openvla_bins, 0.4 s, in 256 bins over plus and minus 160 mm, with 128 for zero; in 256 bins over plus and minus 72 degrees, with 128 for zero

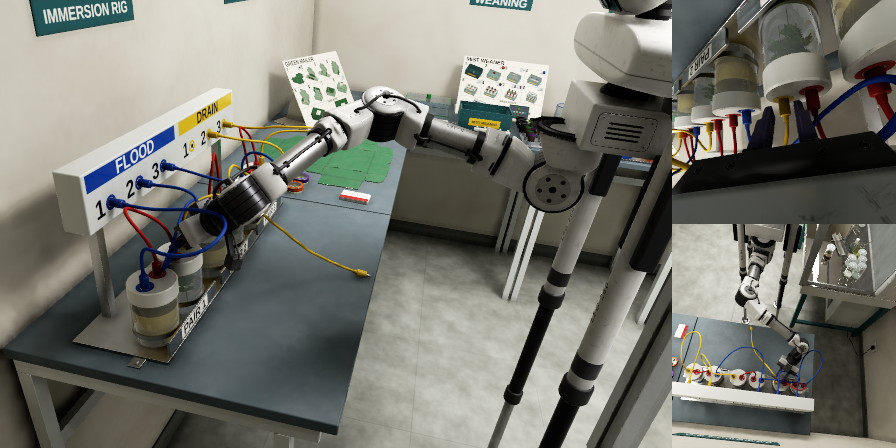R -290 28 965, -62 29 72, -62 39 -69, 28. Camera 668, 8 -87 -48

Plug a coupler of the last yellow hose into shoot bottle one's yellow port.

176 125 107 128 128 128 64
